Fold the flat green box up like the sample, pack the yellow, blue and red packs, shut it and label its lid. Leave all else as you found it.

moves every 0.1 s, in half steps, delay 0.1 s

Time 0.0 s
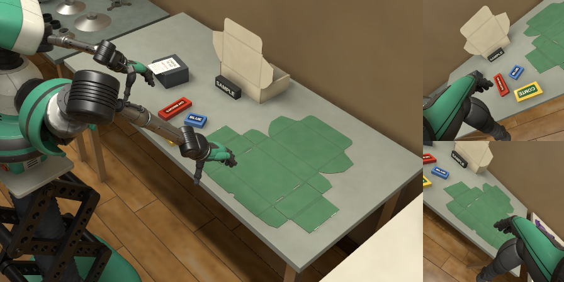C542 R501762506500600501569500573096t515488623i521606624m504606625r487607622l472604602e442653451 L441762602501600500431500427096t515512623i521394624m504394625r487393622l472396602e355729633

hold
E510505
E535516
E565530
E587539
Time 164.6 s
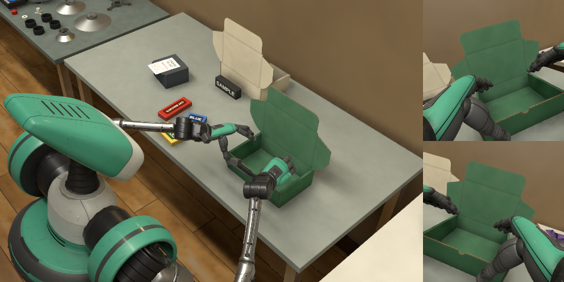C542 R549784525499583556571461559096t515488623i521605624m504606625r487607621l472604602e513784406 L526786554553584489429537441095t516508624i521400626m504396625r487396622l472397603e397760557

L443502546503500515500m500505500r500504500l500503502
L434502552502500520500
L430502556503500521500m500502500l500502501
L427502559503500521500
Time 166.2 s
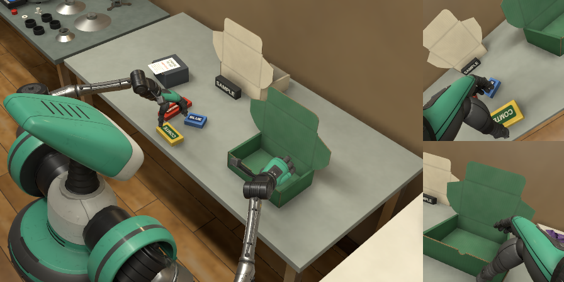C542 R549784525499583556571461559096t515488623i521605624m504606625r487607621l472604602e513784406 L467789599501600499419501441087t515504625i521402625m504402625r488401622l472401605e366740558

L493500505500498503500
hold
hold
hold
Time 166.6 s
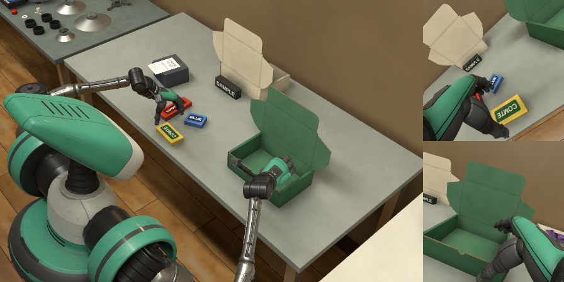C542 R549784525499583556571461559096t515488623i521605624m504606625r487607621l472604602e513784406 L465790600500600499420499440087t515504625i521402625m504402625r488401622l472401605e366740558

L501500498
Le500518497
Le501532496
Le502536494
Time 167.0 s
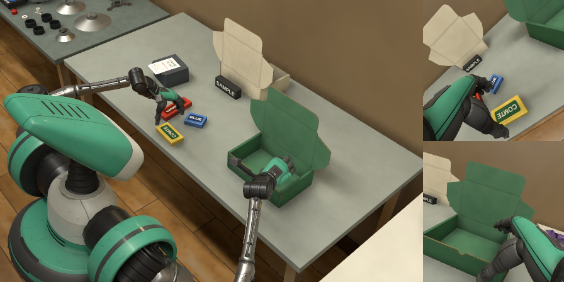C542 R549784525499583556571461559096t515488623i521605624m504606625r487607621l472604602e513784406 L465790600500600499420499440087t515504625i521402625m504402625r488401622l472401605e366743558

Le505536494
Le506538492
Le508544491
Le512548489
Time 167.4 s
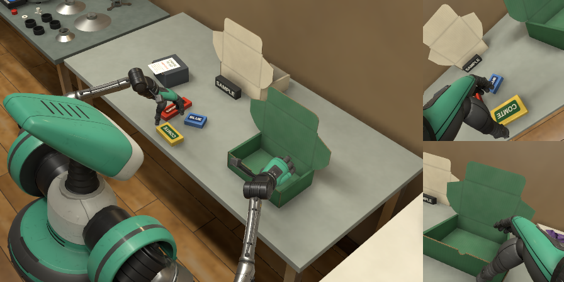C542 R549784525499583556571461559096t515488623i521605624m504606625r487607621l472604602e513784406 L465789600500600499420499440087t515504625i521402625m504402625r488401622l472401605e368752556

Le516554487
Le521558484
L501498498500502500500e528562479
Le533562476
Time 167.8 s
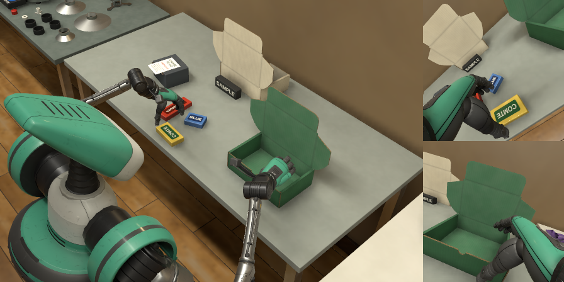C542 R549784525499583556571461559096t515488623i521605624m504606625r487607621l472604602e513784406 L465789600500600499419500441087t515504625i521402625m504402625r488401622l472401605e372764552

Le539562472
Le546560470
Le548554470
L500500500
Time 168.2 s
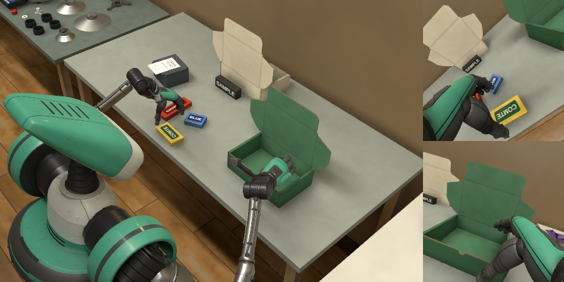C542 R549784525499583556571461559096t515488623i521605624m504606625r487607621l472604602e513784406 L465789600500600499419499441087t515504625i521402625m504402625r488401622l472401605e382777546

Le512512492
hold
hold
hold
